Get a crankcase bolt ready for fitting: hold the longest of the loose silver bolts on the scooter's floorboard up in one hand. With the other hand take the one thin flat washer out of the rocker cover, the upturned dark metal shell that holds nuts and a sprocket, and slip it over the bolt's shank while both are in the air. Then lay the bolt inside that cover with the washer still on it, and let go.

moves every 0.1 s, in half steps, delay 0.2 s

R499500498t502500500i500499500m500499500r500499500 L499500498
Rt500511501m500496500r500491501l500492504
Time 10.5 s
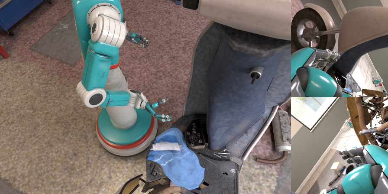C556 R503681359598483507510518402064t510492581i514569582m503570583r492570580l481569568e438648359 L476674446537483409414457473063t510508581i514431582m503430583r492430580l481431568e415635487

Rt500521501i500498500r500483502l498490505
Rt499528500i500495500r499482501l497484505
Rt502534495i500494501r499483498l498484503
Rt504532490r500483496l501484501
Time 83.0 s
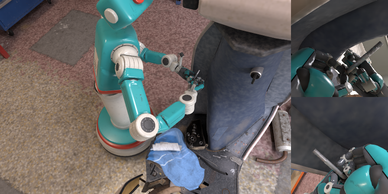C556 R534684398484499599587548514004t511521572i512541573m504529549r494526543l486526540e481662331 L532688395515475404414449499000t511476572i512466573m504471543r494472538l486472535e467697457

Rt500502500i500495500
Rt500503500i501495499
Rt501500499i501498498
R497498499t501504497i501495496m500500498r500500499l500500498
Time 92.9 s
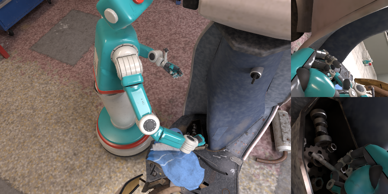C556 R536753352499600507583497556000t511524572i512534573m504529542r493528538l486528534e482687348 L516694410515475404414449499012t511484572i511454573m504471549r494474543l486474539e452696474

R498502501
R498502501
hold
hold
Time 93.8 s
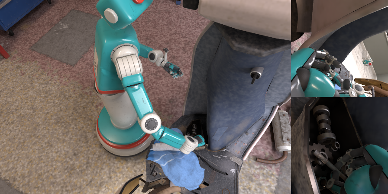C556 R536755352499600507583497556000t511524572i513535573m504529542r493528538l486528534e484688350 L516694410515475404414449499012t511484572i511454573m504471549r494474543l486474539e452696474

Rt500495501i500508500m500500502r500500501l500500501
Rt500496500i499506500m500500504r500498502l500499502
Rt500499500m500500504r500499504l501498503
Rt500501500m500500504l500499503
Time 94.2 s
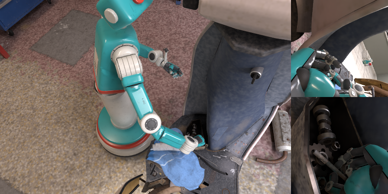C556 R536755352499600507583497556004t511520572i513539573m504529543r493528538l486528534e484688350 L516694410515475404414449499012t511484572i511454573m504471549r494474543l486474539e452696474

Rr500500503
Ri499501500l500500501
Rl500500501
Rm500500501r500500501
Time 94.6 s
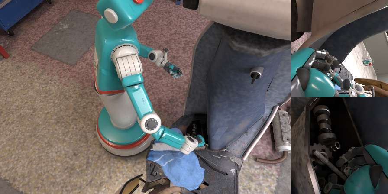C556 R536755352499600507583497556007t511519572i512542573m504529548r493527542l486526538e483688350 L516694410515475404414449499012t511484572i511454573m504471549r494474543l486474539e452696474

hold
Ri499501499l501500501
R498496501
R498492501
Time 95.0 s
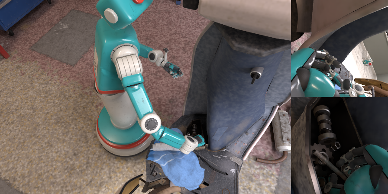C556 R536755352499600507583497556006t511519572i512542573m504529549r493526543l485526539e483688350 L516694410515475404414449499012t511484572i511454573m504471549r494474543l486474539e452696474

R498490501i499501500
R498488501
R498488501
R498486501i499501501
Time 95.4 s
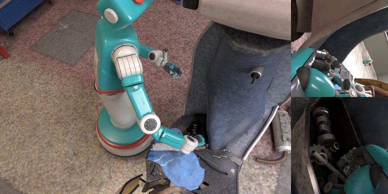C556 R536754352499600507583497556006t511519572i511542572m504529549r493527544l486526539e483687349 L516694410515475404414449499012t511484572i511454573m504471549r494474543l486474539e452696474

R500480500
R500472500
R497460499
R494448499i500499500
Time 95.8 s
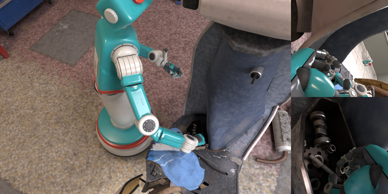C556 R536751352499600507583497556007t511519572i511543573m504529549r493527544l486526539e481686347 L516694410515475404414449499012t511484572i511454573m504471549r494474543l486474539e452696474

R485442498500502496500e474456455
R471446495498504489500
R460452493497504488500
R455456489495504484500
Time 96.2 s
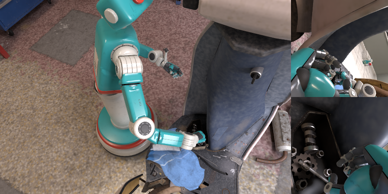C556 R535742352500600507583496556007t511519572i511543573m504529549r493527544l486526539e476679339 L516694410515475404414449500012t511484572i511454573m504471549r494474543l486474539e452696474

R452458488495504482500
R449458487495504482500
R451460486495504484500
R456464488496504486500
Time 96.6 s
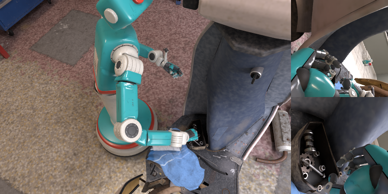C556 R526732350512599504584488554006t511519572i511542573m504529549r493527544l486526539e464670333 L516694410515475404414449500012t511484572i511454573m504471549r494474543l486474539e452696474

R465472489497504488500
R471478492496504490500
R482486495497502495500
R492492498
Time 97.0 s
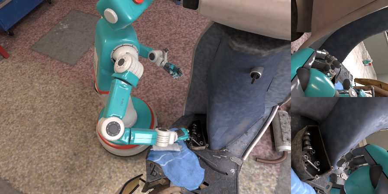C556 R517725347522597500584481551006t511519572i511542573m504529549r493527544l486526539e451666334 L516694410515475404414449500012t511484572i511454573m504471549r494474543l486474539e452696474

hold
hold
hold
hold
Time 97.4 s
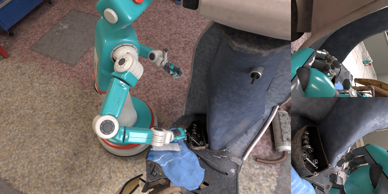C556 R515723346524597499584480551006t511519572i511542573m504529549r493527544l486526539e447665335 L516694410515475404414449499012t511484572i511454573m504471549r494474543l486474539e452696474

hold
R498500501
hold
R499500498
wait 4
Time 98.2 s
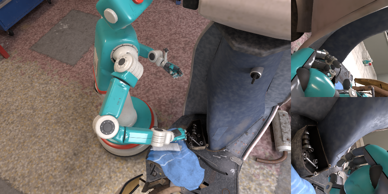C556 R515723346524597499584480551006t511519572i511542573m504529549r493527544l486526539e448666336 L516694410515475404414449499012t511484572i511454573m504471549r494474543l486474539e452696474

hold
hold
hold
hold
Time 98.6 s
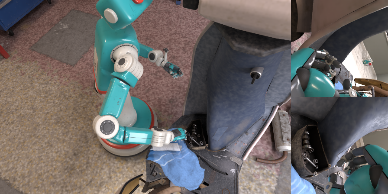C556 R515723346524597499584480551006t511519572i511542573m504529549r493527544l486526539e448666336 L516694410515475404414449499012t511484572i511454573m504471549r494474543l486474539e452696474

hold
hold
hold
hold
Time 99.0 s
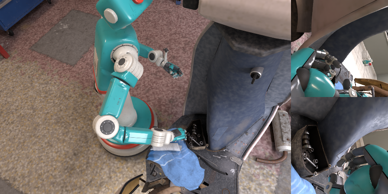C556 R515723346524597499584480551006t511519572i511542573m504529549r493527544l486526539e448666336 L516694410515475404414449499012t511484572i511454573m504471549r494474543l486474539e452696474

done
